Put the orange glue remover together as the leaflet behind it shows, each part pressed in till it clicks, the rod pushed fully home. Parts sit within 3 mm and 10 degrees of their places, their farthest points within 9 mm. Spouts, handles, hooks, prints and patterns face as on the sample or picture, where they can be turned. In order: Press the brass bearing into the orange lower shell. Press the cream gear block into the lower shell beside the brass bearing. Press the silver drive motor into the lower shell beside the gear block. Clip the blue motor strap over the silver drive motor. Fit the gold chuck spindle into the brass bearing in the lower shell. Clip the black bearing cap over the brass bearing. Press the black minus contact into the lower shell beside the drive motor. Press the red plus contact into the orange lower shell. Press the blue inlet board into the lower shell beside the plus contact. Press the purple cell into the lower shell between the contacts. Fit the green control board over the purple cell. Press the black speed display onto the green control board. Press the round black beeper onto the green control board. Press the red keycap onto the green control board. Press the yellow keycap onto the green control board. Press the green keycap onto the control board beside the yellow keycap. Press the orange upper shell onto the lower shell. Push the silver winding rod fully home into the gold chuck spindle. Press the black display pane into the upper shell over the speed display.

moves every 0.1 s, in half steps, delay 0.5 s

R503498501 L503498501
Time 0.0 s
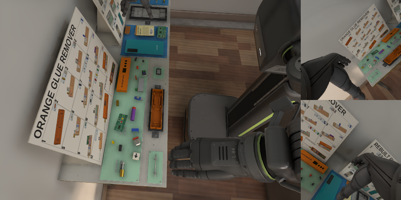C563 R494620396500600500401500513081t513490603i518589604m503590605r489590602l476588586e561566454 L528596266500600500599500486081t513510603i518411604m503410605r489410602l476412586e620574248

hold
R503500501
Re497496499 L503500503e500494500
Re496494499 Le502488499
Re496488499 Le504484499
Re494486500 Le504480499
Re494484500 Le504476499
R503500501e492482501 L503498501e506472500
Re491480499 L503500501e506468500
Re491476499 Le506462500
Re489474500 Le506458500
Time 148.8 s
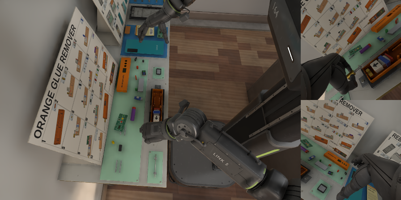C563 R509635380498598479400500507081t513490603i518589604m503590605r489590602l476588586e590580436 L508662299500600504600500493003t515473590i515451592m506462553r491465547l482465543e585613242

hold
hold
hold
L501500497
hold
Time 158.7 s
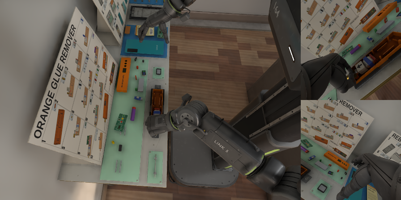C563 R509635380498598479400500507081t513490603i518589604m503590605r489590602l476588586e590580436 L510667305499600501600501492000t514467588i516458590m506463557r492466551l482466546e586614249

hold
L504514499
L504504499
L504492499
L504474499e497500492
L504460499e497498491
L503458497t501496499i501504498r500499499
L501470497t501495498i501505497m500500499l501500499
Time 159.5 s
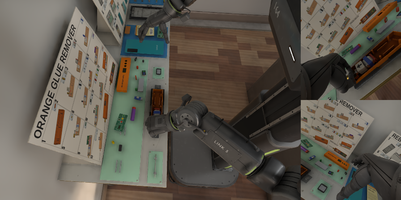C563 R509635380498598479400500507081t513490603i518589604m503590605r489590602l476588586e590580436 L510668305499600501600501492000t514467588i516458589m506463557r492466551l482466546e586614249

L501484497t501494498m500499498r500499498
Lt501494497i501506496m500500498l500500498
Lm500500498r500499498
Lm500499498
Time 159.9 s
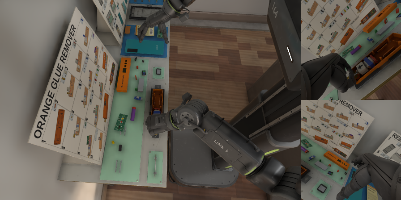C563 R509635380498598479400500507081t513490603i518589604m503590605r489590602l476588586e590580436 L510665305500600501600500492000t514467589i516458591m506463557r492466551l482466546e586614248

Li501506497m500500499
Lt501499504i499499505l500499499
Lt500514513i497480514m500501503r500501501l500499500
Lt498532515i497460514m499501506l501500501
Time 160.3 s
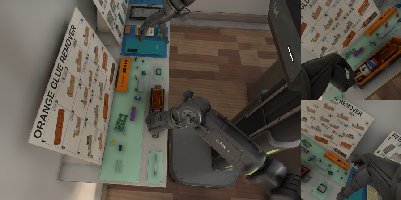C563 R509635380498598479400500507081t513490603i518589604m503590605r489590602l476588586e590580436 L510661305500600501600500492000t514466590i516458591m506463555r492465549l482466545e586614247

Lt498540509i497460506m499500508r500501504l501502504
Lt500528502r500503505l501502506
Lt500516498i500489497r500502504
Lt500507498r500501503
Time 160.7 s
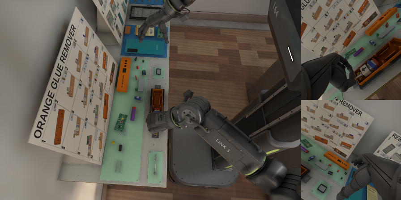C563 R509635380498598479400500507081t513490603i518589604m503590605r489590602l476588586e590580436 L510661305500600501600500492000t514467592i516457595m506463554r492464548l481465543e586614247

hold
Ll500500501
Lt500493501i500504501r500499501
Lt500487501i500510501
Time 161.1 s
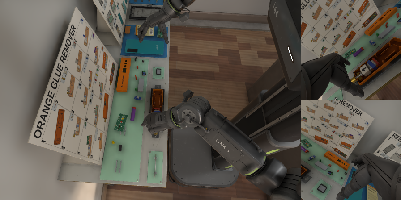C563 R509635380498598479400500507081t513490603i518589604m503590605r489590602l476588586e590580436 L510661305500600501600500492053t513505605i513415605m505463562r492467552l482467548e586614247

L499500496500504500500t500485501i500511501
L492498494502512499500t500488500i500512500
L483498489502522499500t500488500i500512500
L476498485502532499500t500487500i500512500
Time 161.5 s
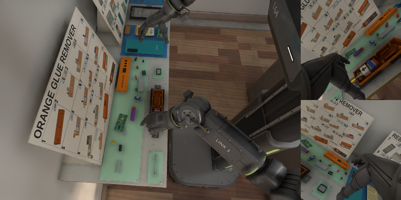C563 R509635380498598479400500507081t513490603i518589604m503590605r489590602l476588586e590580436 L510661305500600501600500492060t513510603i513412604m505463562r492467554l482467550e586614247

L468498481504540499500t500488500i500512500
L463498479504546501500t500491500i500512500
L460496478504550499500t500492500i500510500
L460496476504552499500t500498499i500505499l500500499
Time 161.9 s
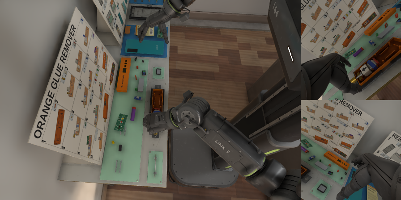C563 R509635380498598479400500507081t513490603i518589604m503590605r489590602l476588586e590580436 L510661305500600501599500489036t513494605i513426605m505463562r492466555l482467550e585614247

L460496476504552499500t500501500i500501500l500500499
L460496476506552498500t500501500i500501500l501500500
L460496476506550498500t500495499i500505499l501500500
L460496476505550496500t500499500i499500500l500500501
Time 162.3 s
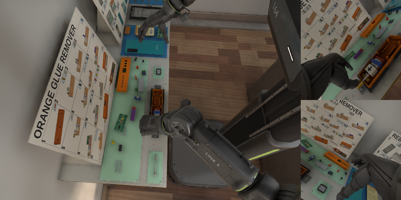C563 R509635380498598479400500507081t513490603i518589604m503590605r489590602l476588586e590580436 L505661303501600502595500469016t513480605i513441606m505463562r492466555l482467550e578612239

L458496477503550497500t500499500i499500500
L458496477503550497500t500496499i500504499m500500499l500500499
L458496477503552497500t500499500i500501500m500500501l500500499
L457496475503552497500t500497499i500503499m501500500
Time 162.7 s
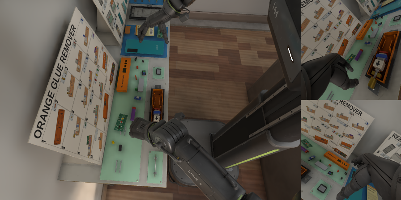C563 R509635380498598479400500507081t513490603i518589604m503590605r489590602l476588586e590580436 L498661299502600504582500443013t513479604i513444605m505463562r492466555l482467550e566607229

L458496477503550497500t500502501i500498501m500500501l500500501
L458494477503550497500t500501501
L459494478503550497500
L459494480502552495500
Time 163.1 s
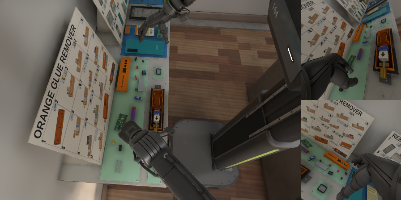C563 R509635380498598479400500507081t513490603i518589604m503590605r489590602l476588586e590580436 L492661296505600504564500423007t513475604i513448605m505463562r492466555l482467550e554599223

L459494480501552496500
L460494482501552497500
L462494482501550497500
L469494485501542497500
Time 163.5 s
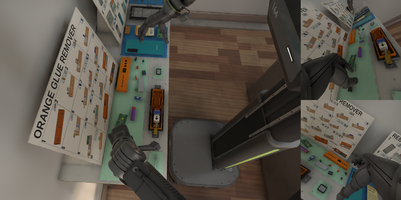C563 R509635380498598479400500507081t513490603i518589604m503590605r489590602l476588586e590580436 L485660292508600503541500409009t513476605i513446605m505463563r492466555l482467550e543593222

L476496487501534497500
L485496493
L492498494500512500500
hold
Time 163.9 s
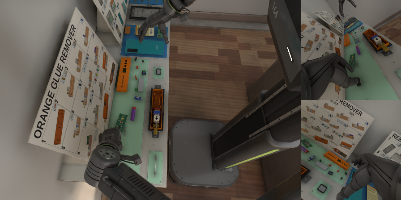C563 R509635380498598479400500507081t513490603i518589604m503590605r489590602l476588586e590580436 L479660289511599501515500401009t513476605i513446606m505463563r492466555l482467550e535591227

hold
hold
hold
hold
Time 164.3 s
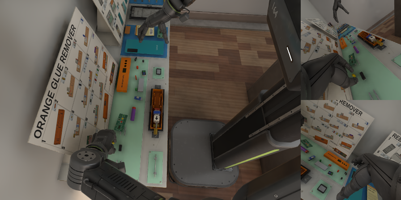C563 R509635380498598479400500507081t513490603i518589604m503590605r489590602l476588586e590580436 L475659287512599500498500400009t513476605i513446606m505463563r492466555l482467550e529590234

hold
hold
hold
hold
L504498501
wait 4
Rt504502501i500502499
Rt528520501i501511495m500507499r500502499
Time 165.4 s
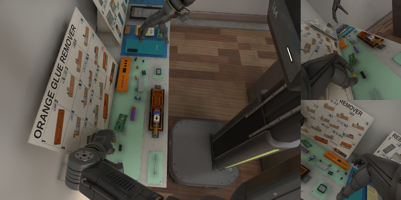C563 R509635380498598479400500507081t513490603i518589604m503590605r489590602l476588586e590580436 L475659287512599500496500400009t513476605i513446606m505463563r492466555l482467550e528590235

Rt548546491i503519490m500517496r499510496l498503498
Rt545568474i504528480m500532486r497520490l495508494
Rt514575461m500530483r497523487l492514488
Rt488557467i502512489m500516490r497520485l492513487
Rt480531482m500508493r498512489
Rt489509496i500499500m500502498r499506494l497503496
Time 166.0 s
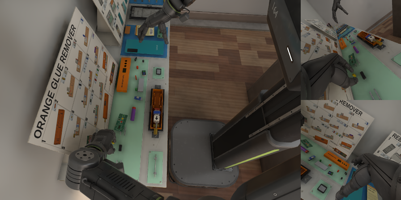C563 R509635380498598479400500507081t521494605i518591604m503591605r489590602l476588586e590580436 L475659287512599500496500400009t513476605i513446606m505463563r492466555l482467550e528590234

Rt496496504i495483514m500483511r500495505l499500500
Rt495483510i492455522m500442515r502463518l501483510
Rt486472510i493436516m501417488r504425504l508449509
Rt476464502i498446505m502432465r505425471l513435485
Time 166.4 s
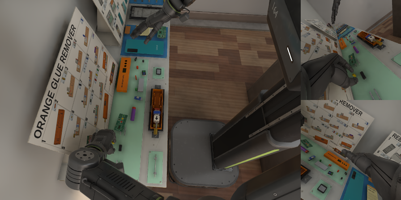C563 R509635380498598479400500507033t562575569i522616586m503625590r486615589l469600576e590580436 L475659287512599500496500400009t513476605i513446606m505463563r492466555l482467550e528590234

Rt476468495i500470498m501468464r505452458l511453467
Rt484480494l508481470
Rt491490496i500496499m501497493r501498490
Rt496495498i500496499m501499495r500500495l501500495
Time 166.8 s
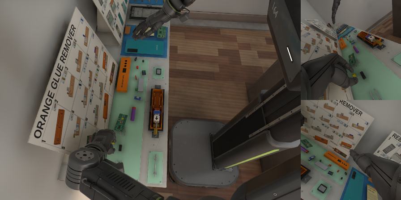C563 R509635380498598479400500507009t548579570i517598600m503604602r486609593l467597578e590580436 L475659287512599500496500400009t513476605i513446606m505463563r492466555l482467550e528590234

Rt497497499r500501496l500500496
R501498497500498500500i501496499m500501498
R502502487500494500500l500500498
R501506472500486500500i500499500
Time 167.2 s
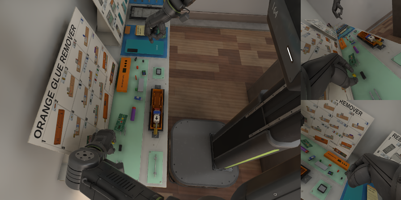C563 R509635380498598479400500507000t522542570i514545606m505537567r492533562l480533557e590580436 L475659287512599500496500400009t513476605i513446606m505463563r492466555l482467550e528590234

R500512451502476499500
R500516432503464501500
R498520416503456501500
R499522407503452501500
